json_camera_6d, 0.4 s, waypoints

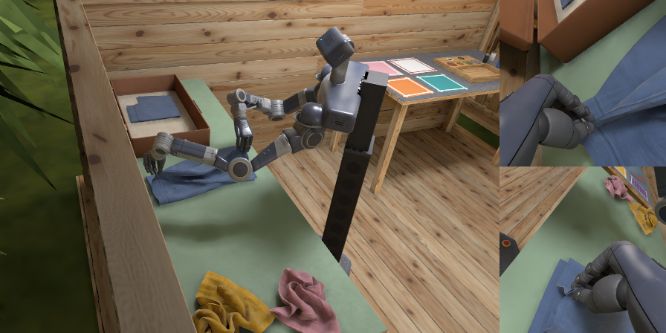R -16 -82 1961, -5 85 52, 36 50 -78, 0, tips 14 40 125, 22 50 125, 4 50 127, -13 47 122, -28 49 110. L -382 20 1794, -9 82 57, 49 53 -69, 0, tips 16 -40 124, 22 -52 126, 4 -47 125, -13 -47 121, -28 -49 110. Base. Camera 1165, 9 -81 -58
{"right": {"position": [-0.016, -0.082, 1.961], "rotation": [0.931, -0.148, 0.335, 0.362, 0.504, -0.784], "gripper": 0.000, "thumb": [0.014, 0.040, 0.125], "index": [0.022, 0.050, 0.125], "middle": [0.004, 0.050, 0.127], "ring": [-0.013, 0.047, 0.122], "little": [-0.028, 0.049, 0.110]}, "left": {"position": [-0.382, 0.020, 1.794], "rotation": [0.869, -0.216, 0.444, 0.486, 0.533, -0.692], "gripper": 0.000, "thumb": [0.016, -0.040, 0.124], "index": [0.022, -0.052, 0.126], "middle": [0.004, -0.047, 0.125], "ring": [-0.013, -0.047, 0.121], "little": [-0.028, -0.049, 0.110]}, "base": [0.000, 0.000, 0.000]}

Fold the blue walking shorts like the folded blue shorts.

{"right": {"position": [-0.015, -0.082, 1.957], "rotation": [0.932, -0.145, 0.333, 0.359, 0.501, -0.787], "gripper": 0.000, "thumb": [0.022, 0.087, 0.095], "index": [0.018, 0.022, 0.110], "middle": [0.005, 0.034, 0.117], "ring": [-0.013, 0.047, 0.122], "little": [-0.028, 0.049, 0.110]}, "left": {"position": [-0.381, 0.020, 1.793], "rotation": [0.869, -0.216, 0.444, 0.486, 0.533, -0.693], "gripper": 0.000, "thumb": [0.022, -0.083, 0.096], "index": [0.018, -0.023, 0.110], "middle": [0.005, -0.034, 0.117], "ring": [-0.013, -0.047, 0.121], "little": [-0.028, -0.049, 0.110]}, "base": [0.000, 0.000, 0.000]}
